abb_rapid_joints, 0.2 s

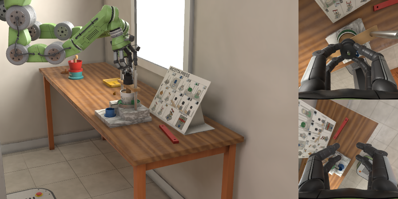R joints 27 -8 86 53 122 145 -113, 516 -423 1132, 30 -15 -94, -86 -47 -20, 40, tips 18 -28 147, 18 28 147, -18 28 146, -18 -27 146. L joints -29 49 29 22 38 -113 127, 641 -121 1023, 12 -8 -99, -49 -87 1, 25, tips 19 20 147, 18 -21 147, -18 -17 146, -18 16 146. Torso joints 772. Base. Camera -228 -2110 1540, 43 85 -30, 89 -45 0
T_ROB_R: MoveAbsJ [27.4,-7.6,86.2,53.1,122.0,145.5,-112.7], vmax, fine, tool0;
T_ROB_R: g_MoveTo 40.0;
T_ROB_R: Set_thumb [18.1,-28.0,146.9];
T_ROB_R: Set_index [18.4,28.0,146.6];
T_ROB_R: Set_middle [-18.4,27.9,146.4];
T_ROB_R: Set_ring [-18.4,-27.4,146.5];
T_ROB_L: MoveAbsJ [-29.4,49.4,29.2,22.5,37.7,-113.1,127.3], vmax, fine, tool0;
T_ROB_L: g_MoveTo 24.7;
T_ROB_L: Set_thumb [19.1,19.9,146.9];
T_ROB_L: Set_index [18.4,-20.9,146.7];
T_ROB_L: Set_middle [-18.4,-16.9,146.1];
T_ROB_L: Set_ring [-18.4,16.1,145.6];
Set_torso [772.2];
Set_base [0.0,0.0,0.0];

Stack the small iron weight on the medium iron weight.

T_ROB_R: MoveAbsJ [27.4,-7.5,86.1,53.1,122.0,145.5,-112.7], vmax, fine, tool0;
T_ROB_R: g_MoveTo 40.6;
T_ROB_R: Set_thumb [18.1,-28.2,146.9];
T_ROB_R: Set_index [18.4,28.4,146.2];
T_ROB_R: Set_middle [-18.4,28.2,146.5];
T_ROB_R: Set_ring [-18.4,-27.8,146.6];
T_ROB_L: MoveAbsJ [-29.3,49.4,28.9,22.5,37.5,-112.8,127.0], vmax, fine, tool0;
T_ROB_L: g_MoveTo 27.3;
T_ROB_L: Set_thumb [19.1,21.8,146.9];
T_ROB_L: Set_index [18.4,-22.3,146.7];
T_ROB_L: Set_middle [-18.4,-19.4,146.2];
T_ROB_L: Set_ring [-18.4,18.7,145.6];
Set_base [0.2,-0.1,0.0];
